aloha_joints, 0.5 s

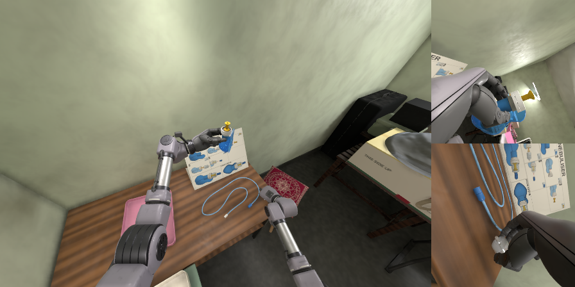R joints 9 14 77 13 -40 -46, 563 -411 26, 28 -45 -85, 85 53 0, 28, tips 14 25 124, 22 68 125, 5 69 125, -12 41 57, -27 39 53. L joints 63 -15 39 85 -68 28, 672 -151 473, -44 -86 25, -86 49 15, 22, tips 9 -25 124, 22 -61 124, 5 -62 124, -12 -44 56, -28 -40 51. Torso joints 549. Base. Head -13 44. Camera 240 -18 866, 70 -16 -70, -22 -98 0
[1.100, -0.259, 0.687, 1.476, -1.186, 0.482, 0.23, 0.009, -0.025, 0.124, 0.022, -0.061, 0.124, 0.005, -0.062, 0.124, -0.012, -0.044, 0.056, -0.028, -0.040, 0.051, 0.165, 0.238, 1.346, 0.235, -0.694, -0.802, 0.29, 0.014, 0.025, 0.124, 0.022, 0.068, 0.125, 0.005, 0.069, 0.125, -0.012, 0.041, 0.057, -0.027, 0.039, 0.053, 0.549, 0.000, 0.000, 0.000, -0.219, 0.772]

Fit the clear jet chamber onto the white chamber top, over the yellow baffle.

[1.098, -0.258, 0.691, 1.475, -1.187, 0.485, 0.07, 0.013, -0.045, 0.119, 0.021, -0.050, 0.120, 0.005, -0.053, 0.120, -0.012, -0.043, 0.056, -0.027, -0.039, 0.051, 0.145, 0.287, 1.596, 0.233, -0.918, -0.728, 0.14, 0.020, 0.067, 0.104, 0.020, 0.046, 0.117, 0.005, 0.047, 0.115, -0.012, 0.042, 0.056, -0.027, 0.039, 0.052, 0.549, 0.000, 0.000, 0.000, -0.217, 0.773]
